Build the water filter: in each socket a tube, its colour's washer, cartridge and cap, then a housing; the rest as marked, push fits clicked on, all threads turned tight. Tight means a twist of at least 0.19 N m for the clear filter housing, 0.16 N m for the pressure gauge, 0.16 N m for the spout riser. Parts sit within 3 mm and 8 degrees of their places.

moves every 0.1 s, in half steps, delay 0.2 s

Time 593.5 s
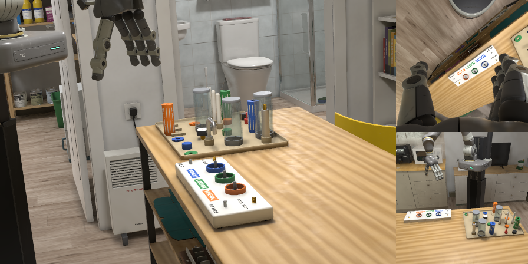C515 R455551621500600500549500587152t500408676i530590678m500590678r470590678e399423677

hold
B502500506
B506500519
B511500537
R503500502 B515501552
R503500502 B518501560
B518501560
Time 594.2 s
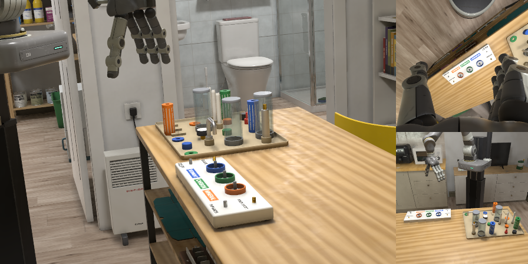C515 R467550630500600500540500592152t500408676i530590678m500590678r470590678e405423680

R500500500 B516501554
B513501542
B508500525
hold
R498500496
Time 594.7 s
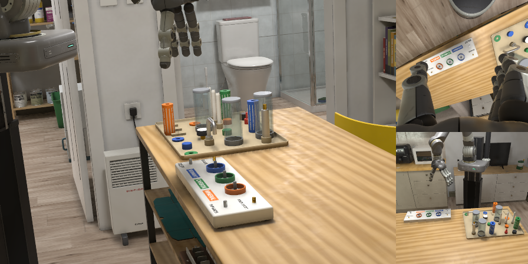C515 R486551648500600500523500597152t500408676i530590678m500590678r470590678e416423687

hold
R500500500
hold
hold
R498502518500498500500
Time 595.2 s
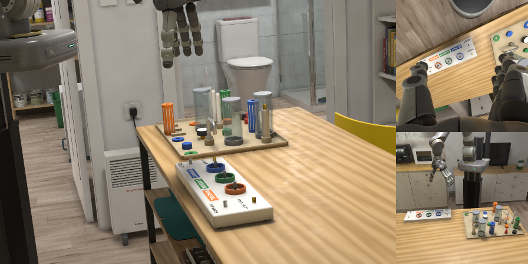C515 R486551648500600500523500597152t500408676i530590678m500590678r470590678e416423686

R500506540500496500500
R500510569500490500500
R497514592500486500500
R496516605500482500500
R496516612500478500500
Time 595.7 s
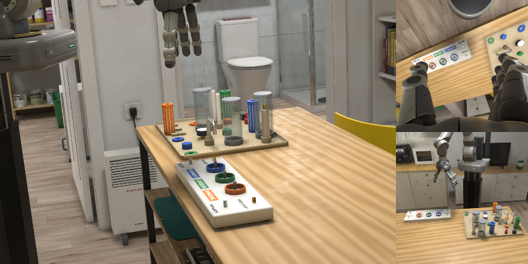C515 R485553662500600500516500599152t500408676i530590678m500590678r470590678e414422690

R498516616500474500500
R498516616500472500500
R496516615502472501500
R498518616503472499500
R498518616503472499500
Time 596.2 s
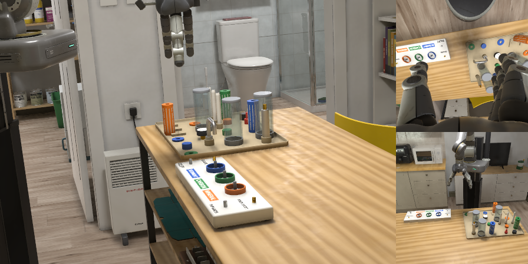C515 R485557694500600499492501600152t500408676i530590678m500590678r470590678e412421698

R496516615500474500500
R496516615500476500500
R498516613503476499500e519512541
R497516606503480499500e519514541
R498514597501484498500
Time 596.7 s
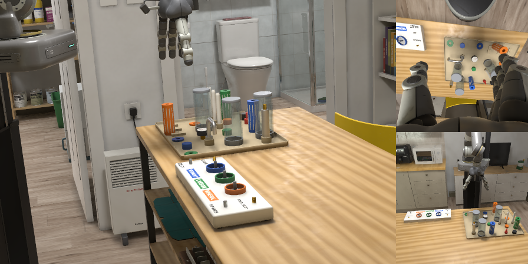C515 R484562726500600499468501595152t500408676i530590678m500590678r470590678e416423707

R499506574500490500500
R499498549502494501500
R498502525
R498506506
R501506498
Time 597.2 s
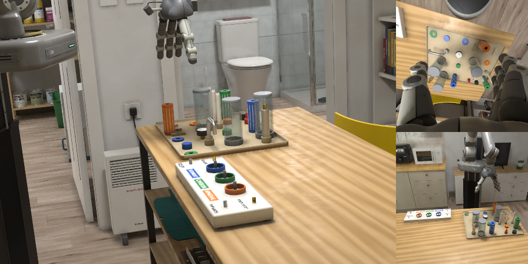C515 R483564744500600499459500591152t500408676i530590678m500590678r470590678e420426714

hold
hold
hold
R503504499500504500500t500508500i500492500m500492500r500492500
R506508499500510500500t500512500i500488500m500488500r500488500
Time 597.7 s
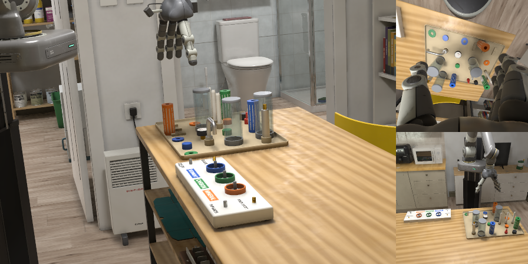C515 R484565744500600500459500591152t500408676i530590678m500590678r470590678e420426714

R510514499500516500500t500511500i500489500m500489500r500489500
R513518499501522498500t500509499i500490499m500490499r500490499
R514522500501530498500t500507499i500489499m500489499r500489499
R513522499500534500500t500507500i500489500m500489500r500489500
R513522499500536500500t500506500i500488500m500488500r500488500
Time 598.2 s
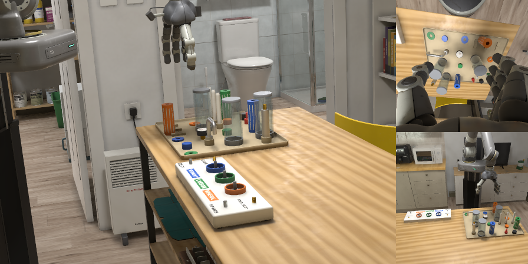C515 R486569744500600500477500597126t500423676i530572678m500572678r470572678e424428716

R513520499502536501500t500507500i500488500m500488500r500488500
R512520500503536499500t500508499i500488500m500488500r500488500
R510520499501538498500t500509499i500488500m500488500r500488500
R508520498500536500500t500509499i500488500m500488500r500488500
R510518499500536500500t500510500i500488500m500488500r500488500
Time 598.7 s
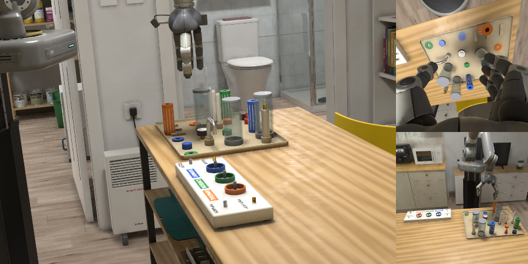C515 R490575743500600501512499599097t500433676i530554678m500554678r470554678e428432719

R510518499501536498500t500511500i500488500m500488500r500488500
R507518500501536498500t500511500i500490500m500490500r500490500
R508518498501536498500t500511500i500495500m500495500r500495500
R507520500500536500500t500512500i500497500m500497500r500497500
R507522500500536500500t500512500e509514523
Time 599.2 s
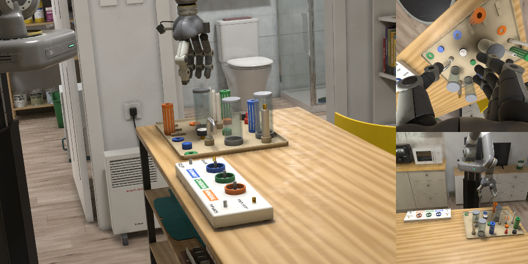C515 R492580743501600501546498589067t500448676i530538678m500538678r470538678e431435723

R507522500501536498500t500503500i500497500m500497500r500497500e509514523
R507524500501536498500t500515497i500490498m500490498r500490498e510516521
R508526498501536498500t500505500i500499500m500499500r500499500e511518519
R508532498501534498500t500513498i500495499m500495499r500495499e514520519
R507534500501530498500t500499501i500505501m500505501r500505501
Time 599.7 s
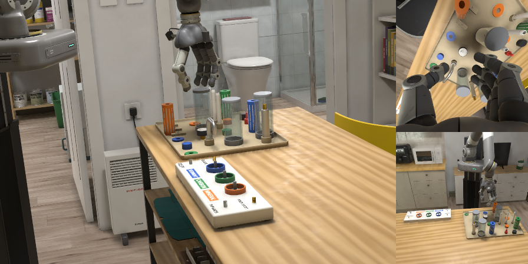C515 R494587743502600501574498567046t500463675i530532677m500532677r470532677e434440729

R504540501500518500500
R504546501500506500500
R503548499
R500544500
R498538499
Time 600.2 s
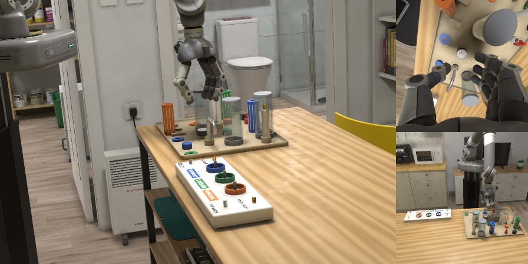C515 R496599743502600501583498555051t500462676i530536678m500536678r470536678e441447733

R500534500
R500530500
R500524500
R499518497
R498514499
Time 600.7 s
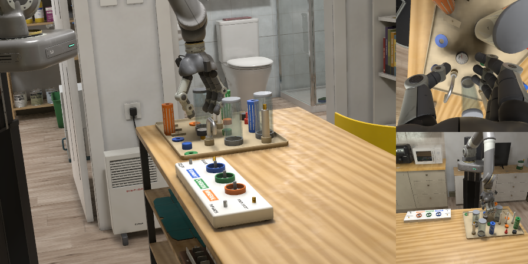C515 R496608744502600501583498555051t500462676i530536678m500536678r470536678e446453734

hold
R500502500
hold
hold
R502518501
R501536503
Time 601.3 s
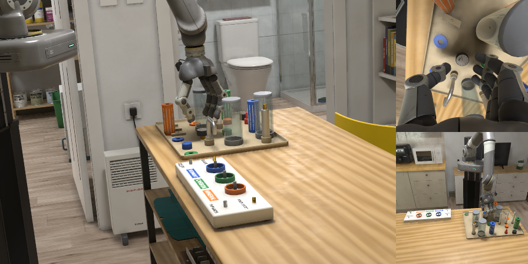C515 R496610743502600501583497555051t500462676i530536678m500536678r470536678e447455734

R502546501
R500546500
R498536499
R500522500
R500510500
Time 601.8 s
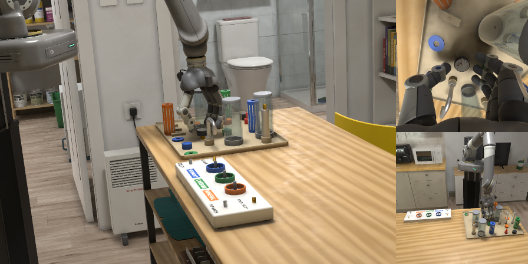C515 R496620744502600501583498555051t500462676i530536678m500536678r470536678e452463735

hold
hold
R500500500t500504500i500496500m500496500r500496500
Rt500507500i500493500m500493500r500493500
Rt500503500i500498500m500498500r500498500
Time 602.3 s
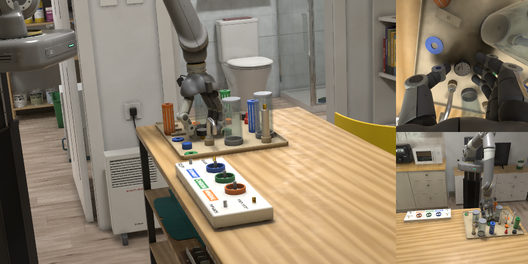C515 R496622744502600501583497556051t500462676i530536678m500536678r470536678e453464735

Rt500502500i500497500m500497500r500497500
Rt500504500i500495500m500495500r500495500
hold
Rt500504500i500495500m500495500r500495500
Rt500501500i500500499m500499500r500500499
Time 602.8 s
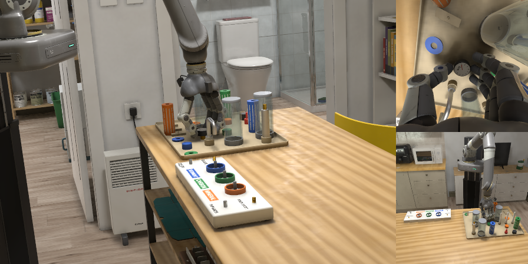C515 R496622744502600501583497556038t500469676i530528678m500529678r470528678e453464735

Rt500505499i500499499m500497499r500499499
Rt500508497i500498499m500495498r500498499
Rt500509497i500497499r500497499
Rt500508498i500496500m500492498r500496500
hold
Ri500498500m500490498r500498500
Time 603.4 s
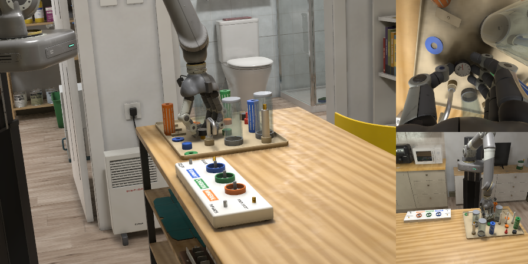C515 R496623744502600501583497556036t500472675i530525677m500531678r470525677e453464735

hold
R500498500t500507499i500499500r500499500
R500488500
R501472498
R501450498500496500500t500508498i500498500m500489498r500498500
R500430493500490500500
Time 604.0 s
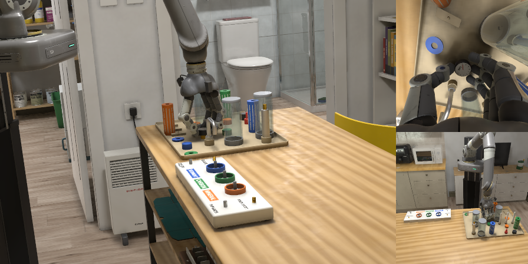C515 R496621744502600501583497555035t500472675i530522677m500530679r470522677e452462735

R500410478501484498500t500506498i500499500m500490498r500499500e458434473
R503398463501478498500t500504499i500501500m500491498r500501500
R503404440502474501500t500502499i500502500m500492498r500502500
R506418418502472501500t500501500i500503501r500503501
R510440401500468500500
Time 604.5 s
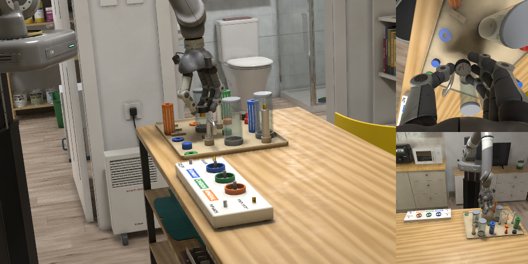C515 R496598738504600503574495567036t500472676i530521677m500531679r470521677e441444725

R509456391501466498500t500504499i500501500m500491498r500501500
R508474386503466499500t500505499
R510486382502464501500
R509498381502464501500e509502424
R510502382501464498500t500506498i500499500r500499500
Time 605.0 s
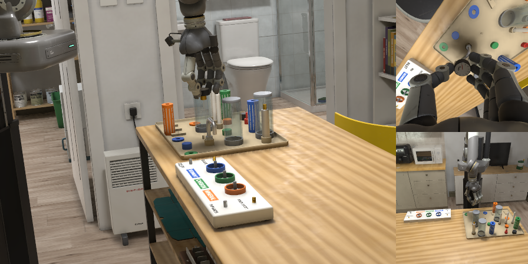C515 R499585709503600506550493587036t500471676i530523677m500529679r470523677e438436701

R509510384501466498500
R509520384503468499500
R509538388503470499500
R508552397500472500500
R507568421500476500500
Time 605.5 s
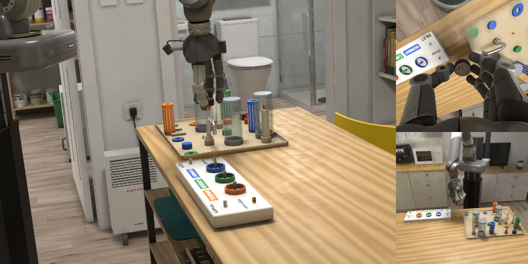C515 R501588677502600509519491598035t500471676i530522677m500530679r470522677e442441678

R505574448501480498500
R503556471501486498500
R500532488498492499500
R498516499498498499500
R501510503t500504499i500501500m500493498r500501500
